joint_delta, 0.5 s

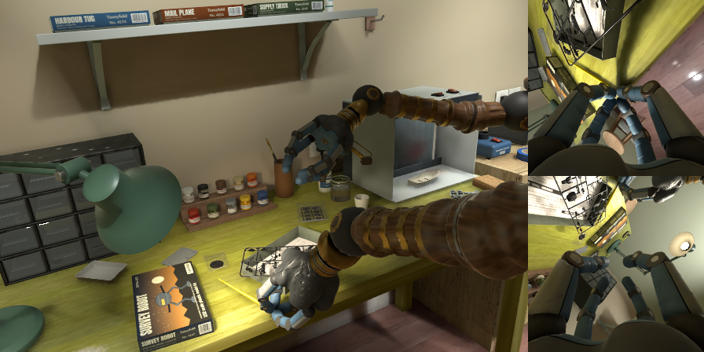R joints 35 25 -61 92 60 -51 -38, 761 80 235, 43 78 -45, 26 37 89, 41, tips 0 -30 178, 31 0 179, 0 31 179, -31 0 179. L joints 68 59 -123 93 17 -37 108, 714 326 20, 61 -8 -79, -62 -67 -41, 8, tips 0 15 175, 12 1 175, 0 -12 175, -13 0 175. Torso joints 470. Camera 385 934 574, 45 -82 -35, -89 -45 -8

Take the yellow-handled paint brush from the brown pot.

R500500500500500500500501t500500501i500500500m500500500r500500500 L503491506503494480508501t500501502i499499501m500501500r500500500
